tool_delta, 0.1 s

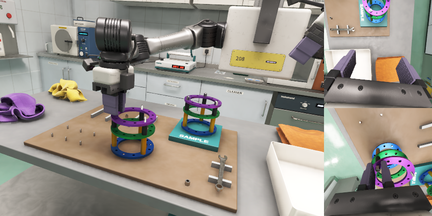R -106 184 483, 0 100 0, 42 0 91, 17. L 353 22 532, -39 89 22, 51 1 86, 94. Camera 317, 3 34 94, 100 -8 0

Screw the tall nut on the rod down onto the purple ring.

R500500500500500446500
